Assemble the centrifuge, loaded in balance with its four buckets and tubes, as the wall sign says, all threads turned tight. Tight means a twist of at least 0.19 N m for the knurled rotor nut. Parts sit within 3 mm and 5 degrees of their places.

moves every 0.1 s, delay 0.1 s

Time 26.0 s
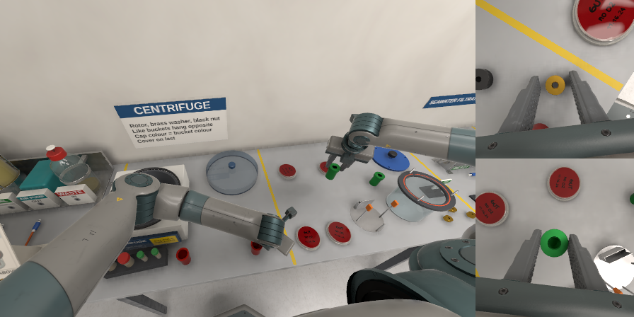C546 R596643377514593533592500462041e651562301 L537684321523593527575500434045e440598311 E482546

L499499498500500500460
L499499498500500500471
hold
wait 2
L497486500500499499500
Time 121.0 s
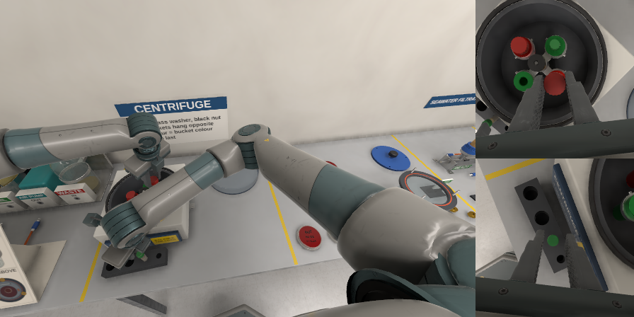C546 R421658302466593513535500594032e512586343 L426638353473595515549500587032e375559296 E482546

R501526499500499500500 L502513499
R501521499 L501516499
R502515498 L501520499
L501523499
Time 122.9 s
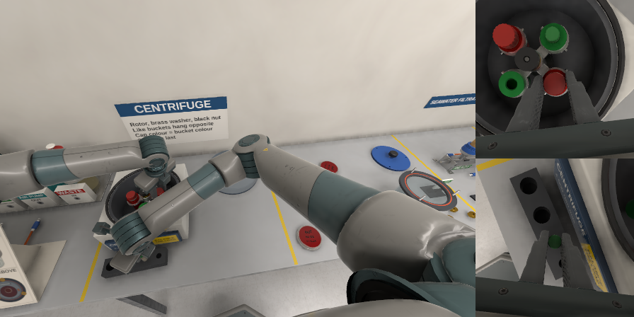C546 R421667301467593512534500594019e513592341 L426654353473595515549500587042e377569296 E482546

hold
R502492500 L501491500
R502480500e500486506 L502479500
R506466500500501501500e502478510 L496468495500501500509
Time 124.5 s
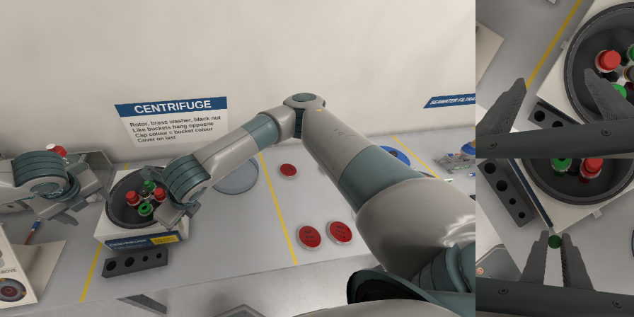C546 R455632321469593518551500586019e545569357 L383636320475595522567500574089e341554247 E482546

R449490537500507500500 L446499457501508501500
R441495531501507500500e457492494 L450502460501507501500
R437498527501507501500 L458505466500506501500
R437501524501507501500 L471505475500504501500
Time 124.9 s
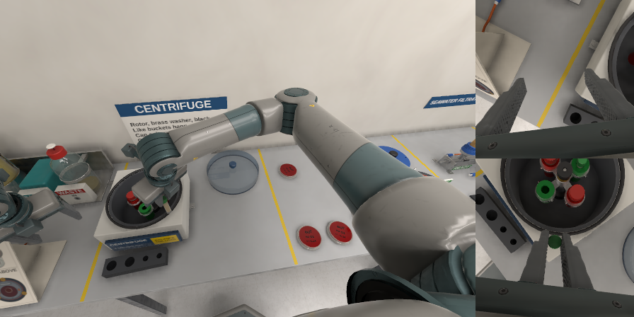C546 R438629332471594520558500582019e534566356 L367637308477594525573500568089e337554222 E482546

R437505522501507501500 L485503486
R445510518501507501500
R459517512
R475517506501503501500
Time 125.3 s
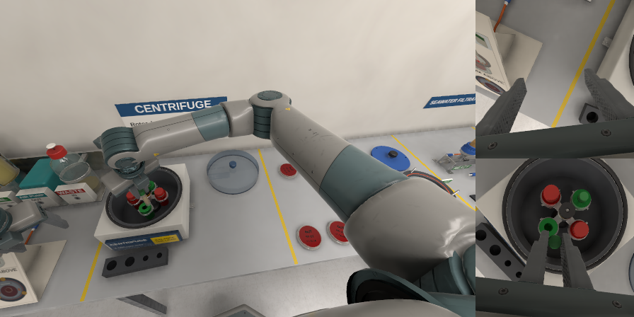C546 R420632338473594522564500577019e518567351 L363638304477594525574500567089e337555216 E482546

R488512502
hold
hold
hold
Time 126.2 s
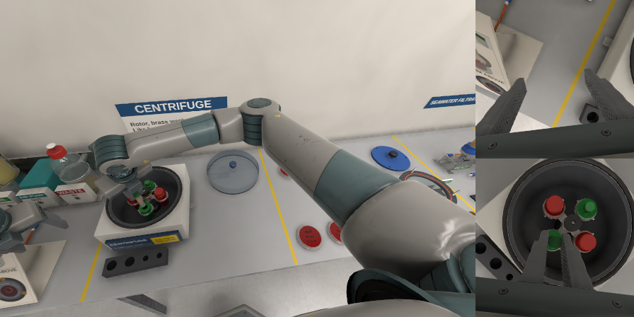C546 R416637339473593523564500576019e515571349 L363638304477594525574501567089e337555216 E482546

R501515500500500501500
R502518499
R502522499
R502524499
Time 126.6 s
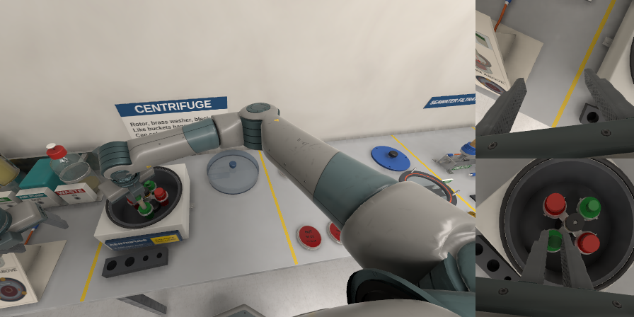C546 R416643339472593523564500576019e516574348 L363638304477594525574501567089e337555216 E482546

R501525500
R501525499
R501520499
R501515499
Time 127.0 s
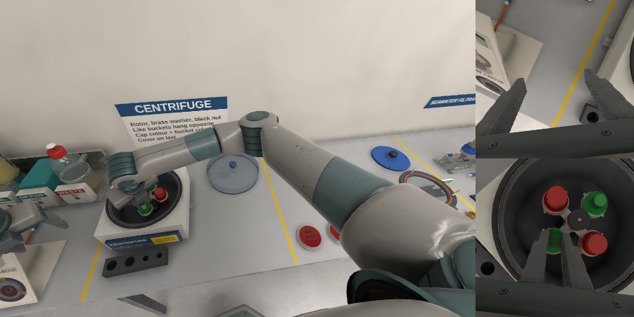C546 R416651339472593523565500576019e516579347 L363638304477594525574501567089e337555216 E482546

R502509499
hold
hold
hold
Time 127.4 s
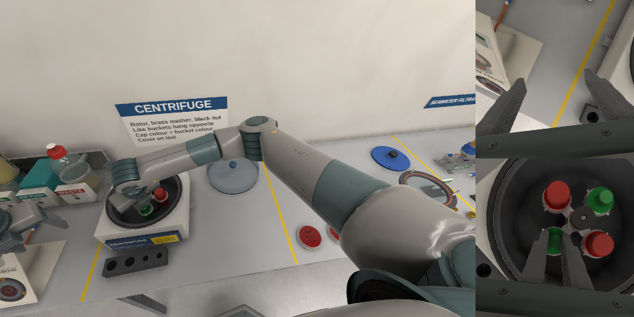C546 R416654339472593523564500576019e516581347 L363638304477594525574501567089e337554216 E482546

R501500500500501500510
hold
R501499499
R501498499500500500500
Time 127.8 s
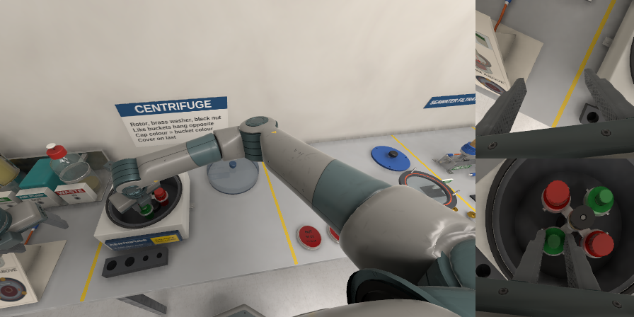C546 R416654339472593523565500576029e516581347 L363638304477594525574501567089e337554216 E482546

R502491499
R502478499
R511471507500501500512
R528473521500504500500e525481515
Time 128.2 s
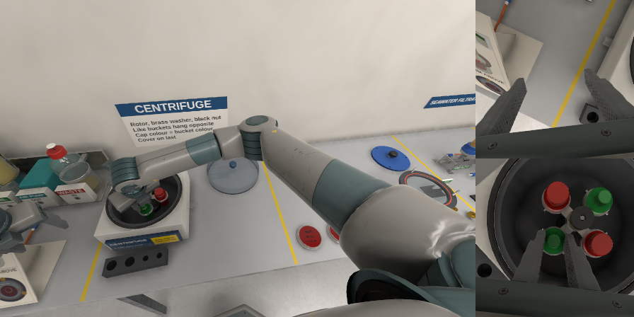C546 R416651339472593523565500576029e517578348 L363638304477594525574501567089e337554216 E482546

R546481535500508500516
R560489546500510500500
R566496550500511500513
R569500552500511500500
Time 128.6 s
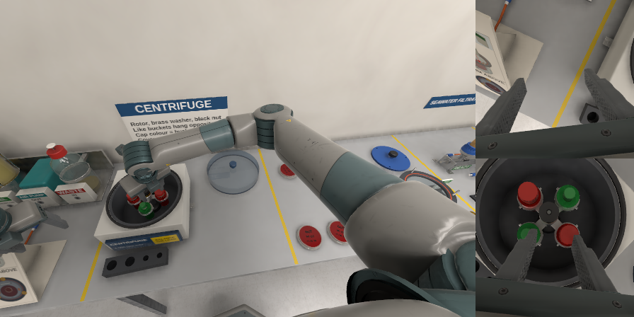C546 R430645350474593526571500571066e533574354 L363637304477594525574501567089e337554216 E482546

R569502552501511500514e564497511
R569503553501511500500e564495508
R569505553501512500509
R570506553500512500500
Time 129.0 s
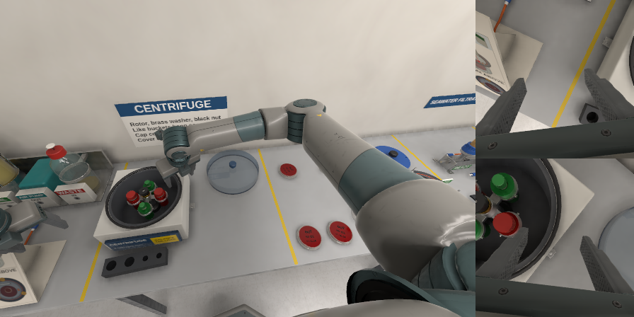C546 R451646368477593529579500561089e553573357 L363637304477594525574501567089e337554216 E482546

R570508553500512500500
R570509553501512500500
R569511552501511500500e550500494
R568514551501511500500e545500493
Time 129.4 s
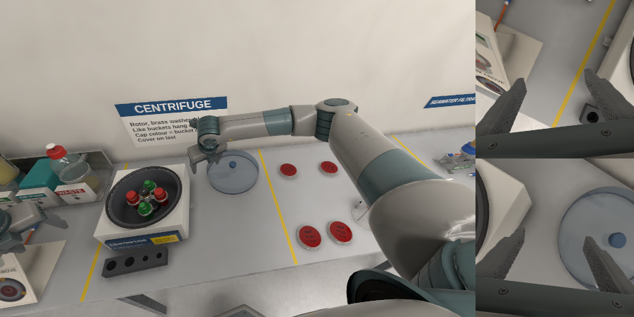C546 R473649385481593532586500550090e572574356 L363638304477594525574501567089e337554216 E482546

R561517546501510500500
R550520537501509500500
R535518525501507500500
R520512514
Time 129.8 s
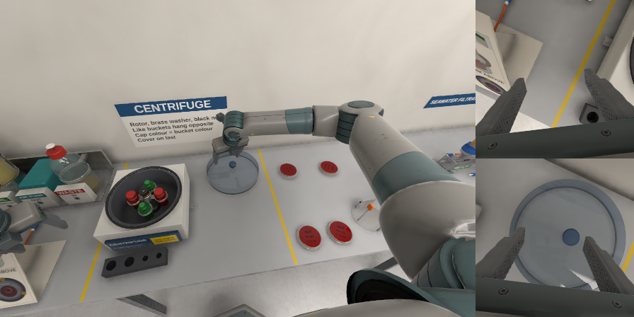C546 R491655400484593534591500541090e582575354 L363637304477594525574501567089e336554216 E482546

hold
hold
R501499500500500500500
hold
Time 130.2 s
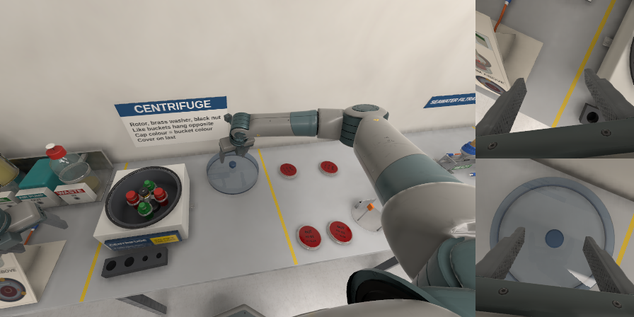C546 R494657402486593535592500538090e584576353 L363637304477594525574501567089e337554216 E482546

hold
R501507500500500500477
R501516501500500500470
R501522502
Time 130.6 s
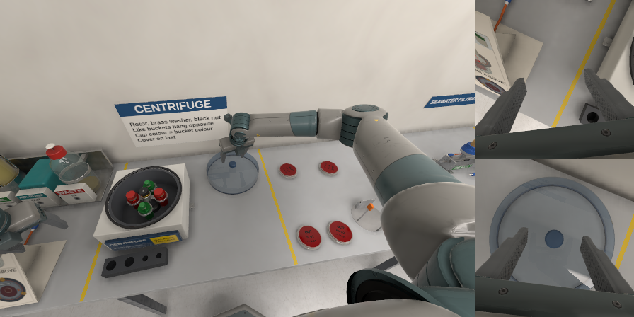C546 R494659403486593535592500538060e583577353 L363637304477594525574501567089e337554216 E482546

R501524501
R501523500
R501521500
R501517499
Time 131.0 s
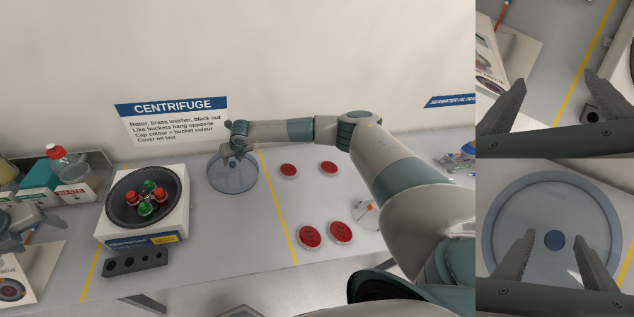C546 R494667403486593535592500538060e581581352 L363637304477594525574501567089e337554216 E482546

R502513499
R501508499
hold
hold
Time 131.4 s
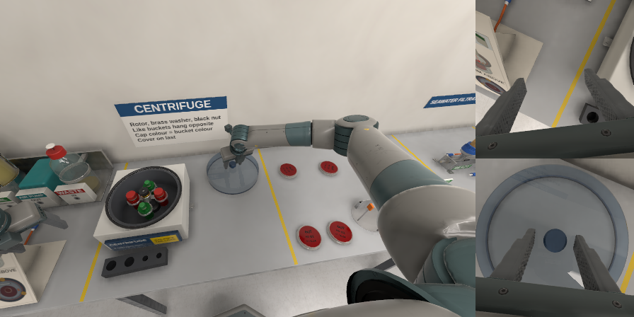C546 R494670403486593535592500538060e581583352 L363637304477594525574501567089e337554216 E482546

R501500499500500500460
R501499499500500500460
R501499499500500500460
R501499499500500501490
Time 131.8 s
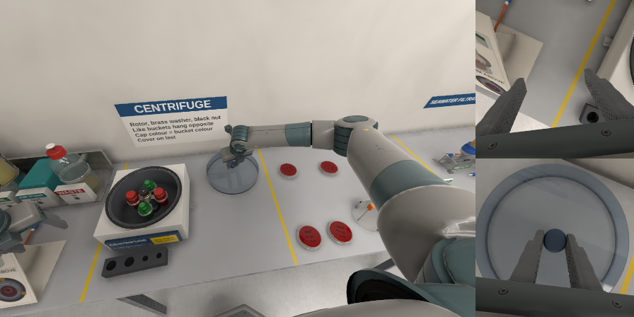C546 R494670403486593535592500538033e581583352 L363637304477594525574501567089e337554216 E482546

R501496499500499501490
R500483499500498500490e501489503
R498466498500497500500e503480505
R491445494500494500500e503470507
R483431487500491500500e499464509
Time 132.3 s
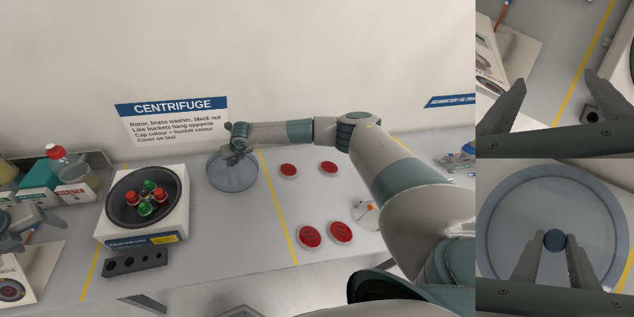C546 R493662402484593534591500541033e582578353 L363637304477594525574501567089e337554215 E482546

R471426479500489500500e491463510
R460429473500489500500e481466511
R450436467500488501500e471470511
R444444463500488501500e461473511
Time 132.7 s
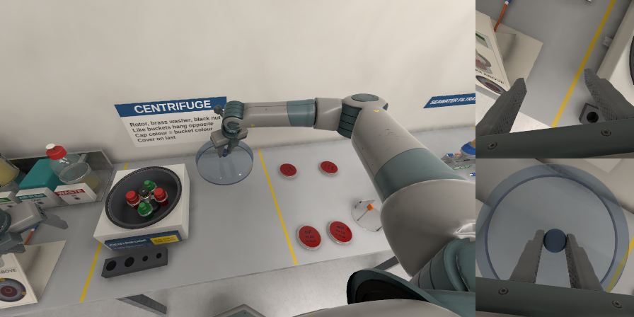C546 R482640395480593532585500552033e578567356 L363638304477594525574501567089e336555216 E482546

R439451459500488500500
R435458457500488500500
R433465455500488500500
R431470454501488501500
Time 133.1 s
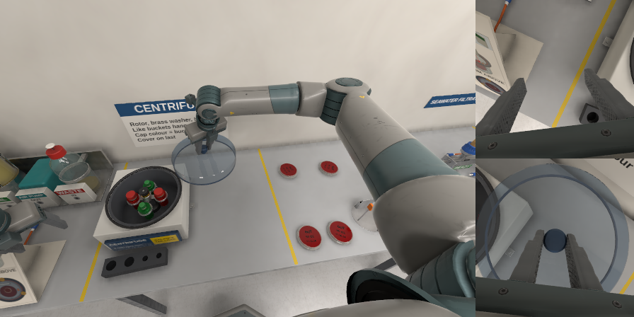C546 R461626382477593529578500563033e562560359 L363637304477594525574501567089e337554215 E482546

R430477453500488501500
R429481453500488501500e435490496
R428488452500488501500
R428494451500488501500
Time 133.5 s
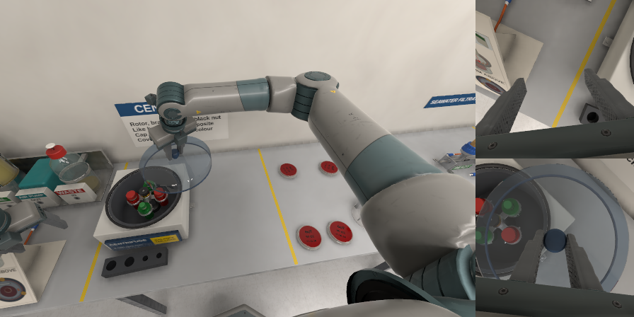C546 R438620367473593525569500573033e542557358 L363637304477594525574501567089e337554216 E482546

R431505452501488501500
R437514456501489501500
R454524467500491501500
R472528479500494501500
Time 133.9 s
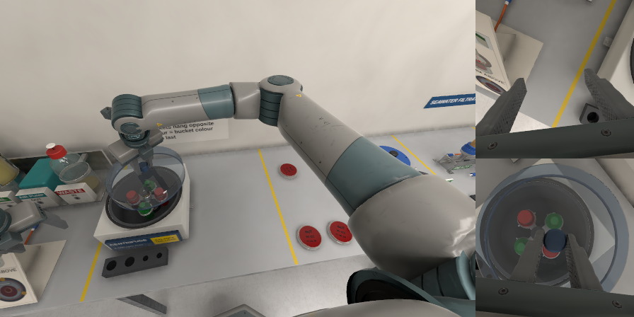C546 R418624353470593522559500581033e522560353 L363638304477594525574501567089e337554216 E482546

R488522490500496501500
hold
hold
R501499499500500500500
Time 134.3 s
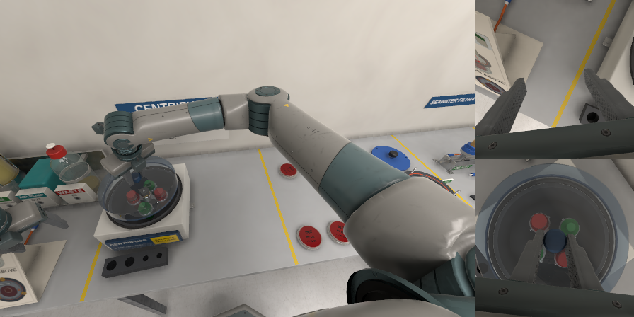C546 R414630351468592521556501583033e519564352 L363637304477594525574501567089e337554216 E482546

hold
hold
R502504500
R502511500
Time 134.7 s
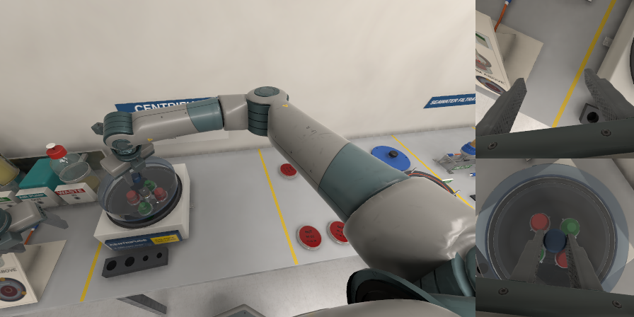C546 R414630351469593521556500583033e519564352 L363637304477594525574501567089e337554216 E482546

R503516500
R502516499501500500500
R502513499
R502510498
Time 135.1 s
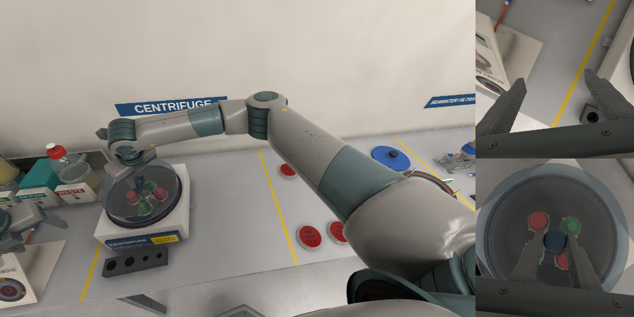C546 R414636351469593521556500583033e519567351 L363637304477594525574501567089e337554216 E482546

R502508499
R502507499
R502505499
hold
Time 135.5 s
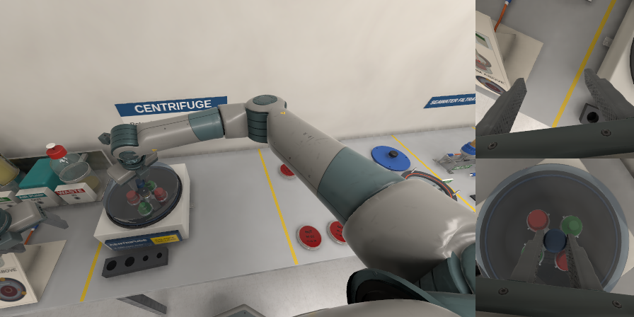C546 R414639351469593522556500583033e519569351 L363637304477594525574501567089e337554216 E482546

hold
R501499499
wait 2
R501500499500500500510
hold
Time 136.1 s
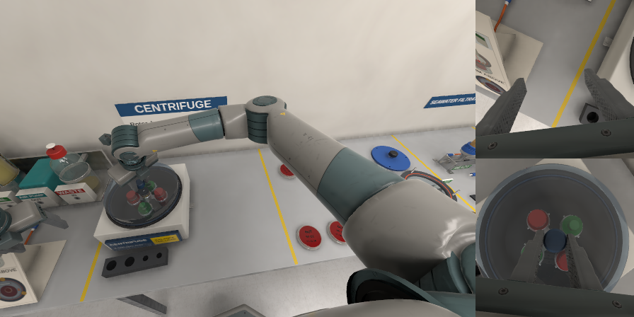C546 R414639351469593521556500583041e519569351 L363637304477594525574501567089e337554216 E482546

hold
hold
R502492500
R502481500
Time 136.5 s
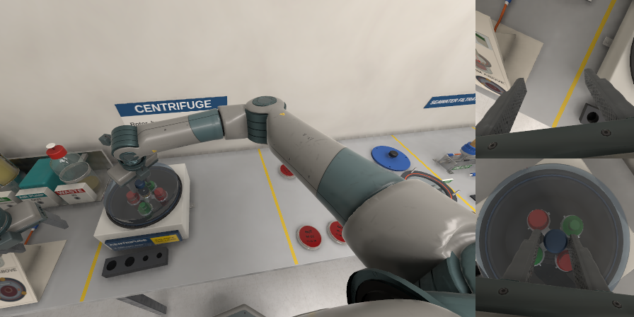C546 R414639351469593521556500583043e519569351 L363637304477594525574501567089e337554216 E482546

R506469496500500500511
R515462489
R526459482500500500525e517474509
R535460476
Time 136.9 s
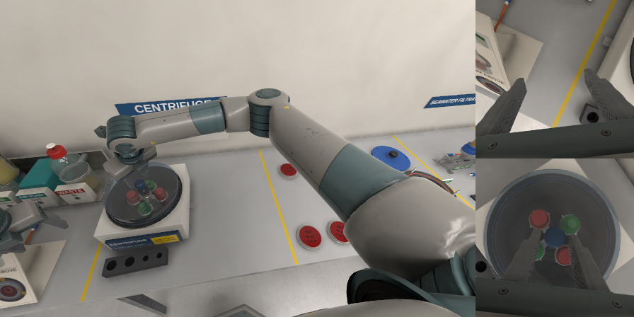C546 R418629348469593521556500583043e522563353 L363638304477594525574501567089e337554216 E482546

R542462472500500500537
R546466468
R548469467
R548472467
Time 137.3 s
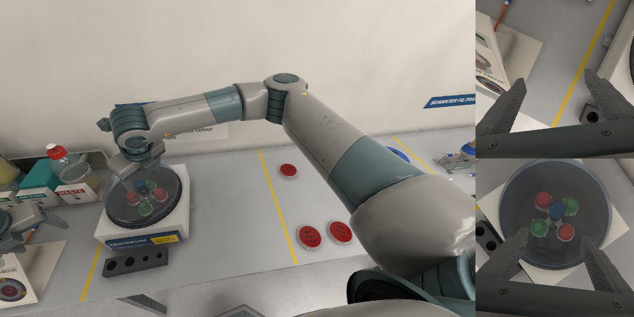C546 R431618339468592522556500583080e531556356 L363638304477594525574501567089e337555216 E482546

R545477470
R538486474
R528494481
R517498489
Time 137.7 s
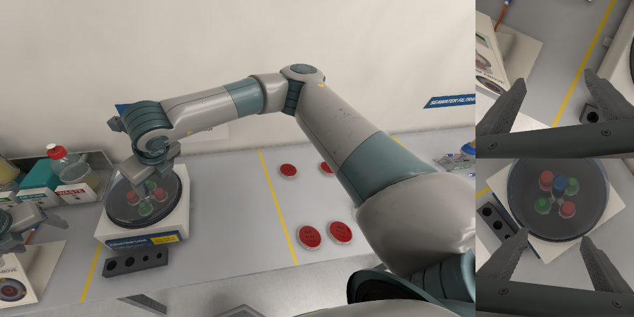C546 R443612331468592522556500583080e538553358 L363638304477594525574501567089e337555216 E482546

R508499494
hold
hold
hold
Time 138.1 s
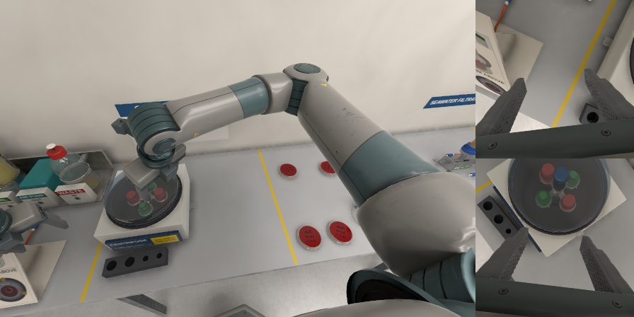C546 R445612330469593521556500583080e539553358 L363638304477594525574501567089e337555216 E482546

hold
hold
R502499499
hold
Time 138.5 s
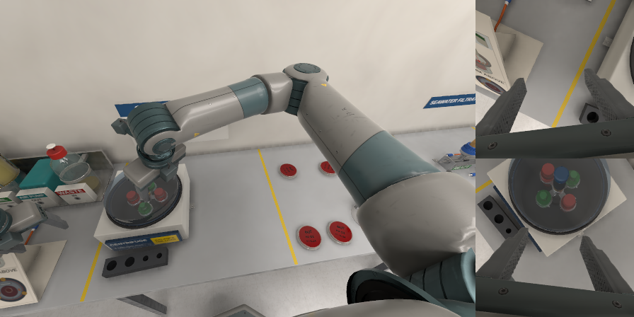C546 R445612330469593521556500583080e539553358 L363638304477594525574501567089e337555216 E482546

hold
hold
hold
hold
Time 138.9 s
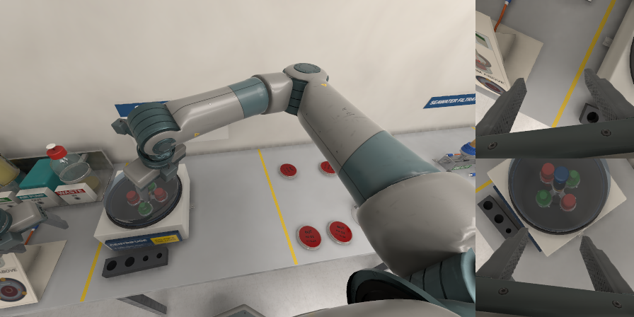C546 R445612330469593521556500583080e539553358 L363638304477594525574501567089e337555216 E482546

done
